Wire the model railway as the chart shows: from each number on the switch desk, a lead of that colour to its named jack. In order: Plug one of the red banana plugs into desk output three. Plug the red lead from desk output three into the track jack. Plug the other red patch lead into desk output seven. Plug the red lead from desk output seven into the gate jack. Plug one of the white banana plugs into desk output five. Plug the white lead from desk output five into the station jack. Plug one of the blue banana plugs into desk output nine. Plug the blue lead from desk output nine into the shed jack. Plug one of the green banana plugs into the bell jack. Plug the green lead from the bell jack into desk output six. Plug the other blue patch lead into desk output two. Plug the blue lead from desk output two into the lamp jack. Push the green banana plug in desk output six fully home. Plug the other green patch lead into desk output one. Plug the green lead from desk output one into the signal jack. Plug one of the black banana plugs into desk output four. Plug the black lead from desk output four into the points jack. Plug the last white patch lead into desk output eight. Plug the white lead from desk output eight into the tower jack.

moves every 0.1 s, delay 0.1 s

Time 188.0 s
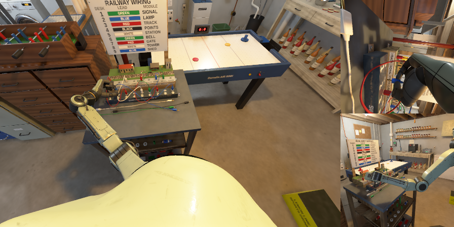C555 R415647400573549548453486587000t521542629i524567632m508554575r486552567e451639290

R500504500500500499500
R500504500
R500505500
R500505500
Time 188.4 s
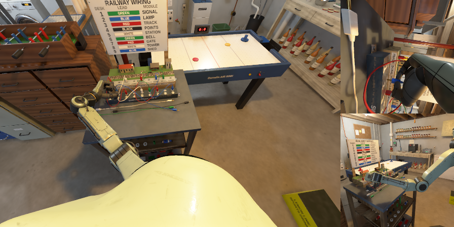C555 R415649400573549547453486587000t521542629i524567632m508554575r486552567e451639289

hold
hold
R501503500
R501506499t502511495i502488493
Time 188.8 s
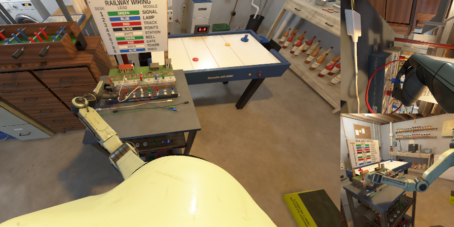C555 R415650400573549548453486587000t521542629i524567632m508554575r486552567e451640289

R502508499t503514494i503486492
R502510499t503516492i503484490
R501511500t503517491i504482489
R501514499t503519490i502480487
